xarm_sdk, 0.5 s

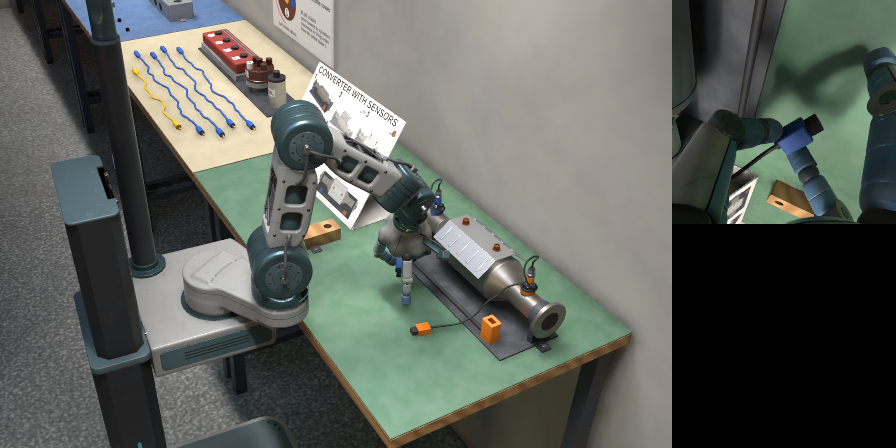R 464 -55 76, 15 37 -92, -94 34 -2, 13, tips 0 -15 157, 98 0 155, 0 17 157, -99 0 155. Base. Camera -210 -1246 1118, 33 75 -57, 92 -40 0
arm.set_servo_cartesian([463.6, -54.8, 76.3, -178.7, 23.7, -109.2])
arm.set_gripper_position(69)
arm.move_thumb(0.0, -15.1, 157.3)
arm.move_index(98.5, 0.0, 155.5)
arm.move_middle(0.0, 17.0, 157.5)
arm.move_ring(-98.5, 0.0, 155.4)
base.move(0.0, 0.0, 0.0)

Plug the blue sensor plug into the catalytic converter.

arm.set_servo_cartesian([497.1, -20.3, 126.7, -180.3, 31.7, -137.5])
arm.set_gripper_position(3)
arm.move_thumb(0.0, -3.7, 151.6)
arm.move_index(98.8, 0.0, 155.1)
arm.move_middle(0.0, -1.3, 147.5)
arm.move_ring(-98.8, 0.0, 155.0)
